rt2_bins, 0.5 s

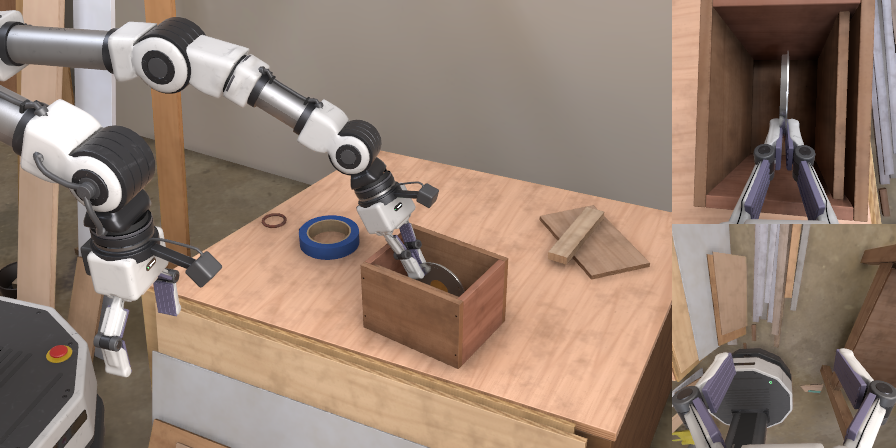R 680 -249 315, 0 0 -100, 0 -100 0, 96. L 837 254 101, 45 -5 -89, -30 -95 -9, 3. Camera 1198 -926 986, -32 77 -54, 93 35 -5

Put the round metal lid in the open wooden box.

0 128 128 128 128 128 128 0 128 128 119 128 128 128 254
